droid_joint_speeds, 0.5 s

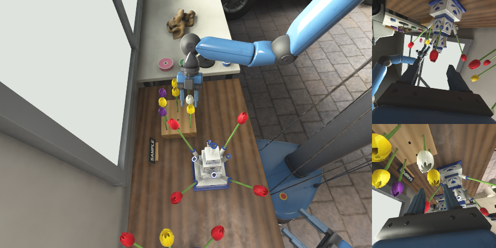R joints 24 16 85 29 -98 -84, 543 -308 992, 23 42 -88, -90 44 -2, 44. L joints 38 -3 80 77 -104 -105, 406 204 994, 35 -92 -15, 93 36 -4, 67. Torso joints 840. Base. Camera 665 121 1618, -11 -48 -87, -94 33 -7

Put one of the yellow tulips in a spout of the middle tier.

[0.00, -0.05, -0.20, -0.02, 0.25, -0.13, 0.56, 0.00, 0.00, 0.00, 0.00, 0.00, 0.00, 0.28, 0.000, 0.000, 0.000, 0.000]
